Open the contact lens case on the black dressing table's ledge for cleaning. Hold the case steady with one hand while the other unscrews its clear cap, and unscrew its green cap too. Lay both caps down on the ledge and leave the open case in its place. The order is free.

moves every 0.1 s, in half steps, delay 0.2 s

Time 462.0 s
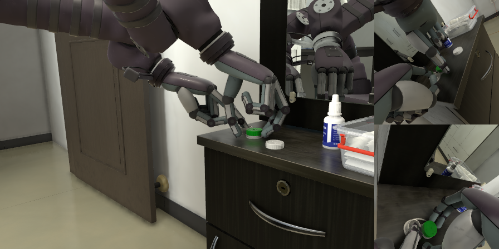C512 R530538406504600503599496489036t515517640i524569641m506566641r491532570l478532563e460451328 L511545422526596495405527516000t535412605i526377638m505469567r491471561l479469556e393481391

Ri499498499 Li501535508
Li501535507
Li500535507
Ri500500501 L484542497
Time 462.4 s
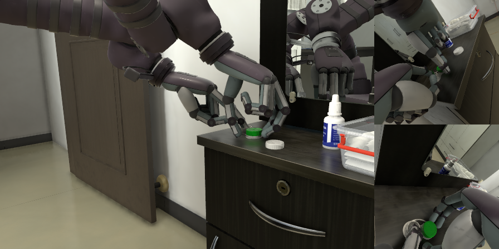C512 R530538406504600502599496486035t515517640i524567640m506566641r491532570l478532563e460451329 L511545422527596495405527516000t535412605i529380639m505469567r491471561l479469556e393481391

Ri500500501
Li496532506
hold
hold
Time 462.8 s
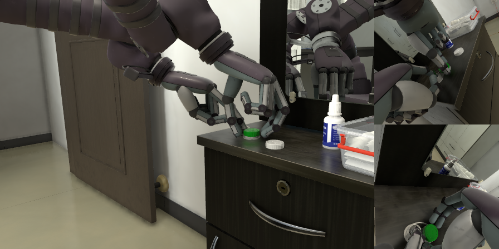C512 R530538406504600502599496486035t515517640i523567641m506566641r491532570l478532563e460451329 L511544422527596495405527516000t535412605i532383640m505469567r491471561l479469556e393481391

R499498501 Li495531506
R499498504t500505500i500495500m500495500
Li495530507
Rt500505500i500495500m500495500
Rt500504500i500495500m500495500
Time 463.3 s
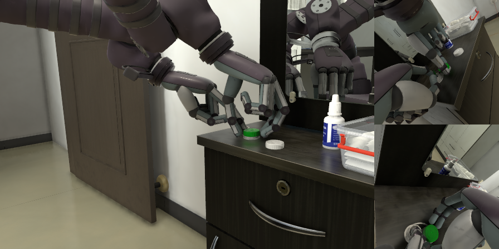C512 R530538407504600502599496486027t515521640i523563641m506563641r491532570l478532563e460452329 L511544421527596495405527516000t535412605i531383640m505469567r491471561l479469556e393481391

Rt500499500i500495500m500499500 Li495529506
Rt501507499i500497499m500496498r500500499
Rt502523494i499491496m500490495r500501497l500500497 Li495529506
Rt504536487i497484492m500483491r500500496 Li495529506
Rt504538486i497482492m499482491r500500496l500500497
Rt504538486i497481492m499480491r500501496l500500497 Li495529506
